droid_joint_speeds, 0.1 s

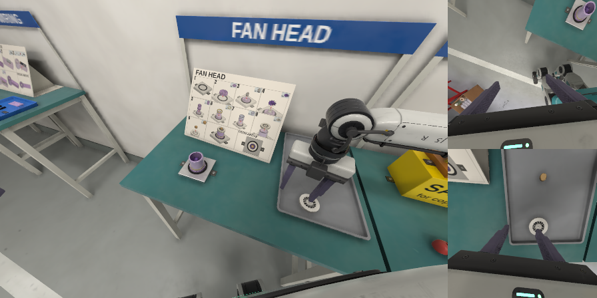R joints 93 71 -95 130 -91 87 -80, 342 -277 857, 1 1 -100, -64 -77 -1, 74. L joints 9 123 17 117 131 -96 32, 304 356 1085, 0 0 -100, 0 -100 0, 128. Torso joints 300. Base. Head -10 45. Camera 150 -14 1272, 70 -12 -71, -17 -99 0

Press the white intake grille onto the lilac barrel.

[-0.14, 0.51, -0.06, 0.13, -0.16, -0.10, -0.38, 0.42, -0.01, 0.00, 0.00, -0.01, 0.00, 0.00, -0.01, 0.00, 0.000, 0.000, 0.000, 0.00, 0.00, 0.00]
